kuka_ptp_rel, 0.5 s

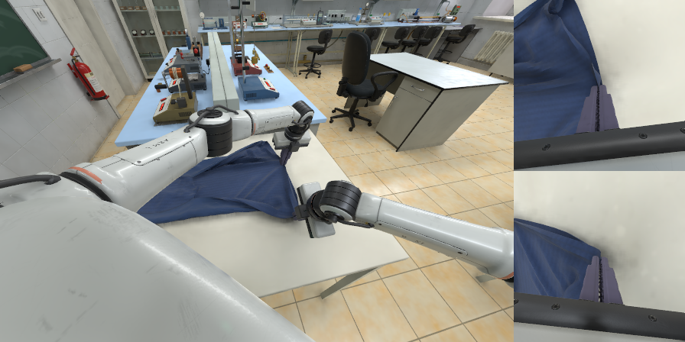R joints 78 12 -100 98 -122 64 141, 451 81 831, 29 28 -92, -66 -63 -40, 3. L joints 79 12 -88 36 -109 78 70, 666 237 828, 14 18 -97, 70 -71 -4, 3. Torso joints 366. Base. Head 32 46. Camera 138 43 1336, 59 37 -72, 53 -85 0

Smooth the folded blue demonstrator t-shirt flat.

R: GRIP(2.5)
L: PTP_REL {A1 1.46, A2 0.43, A3 0.36, A4 1.07, A5 0.44, A6 1.47, A7 0.14}
L: GRIP(20.5)
